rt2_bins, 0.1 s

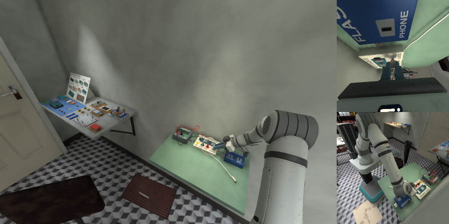R 670 52 61, 19 69 -70, -96 27 1, 11. Base. Camera 8 190 696, 82 23 -53, 28 -96 1

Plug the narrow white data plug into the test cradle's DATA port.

0 128 128 127 128 128 128 255 128 128 128
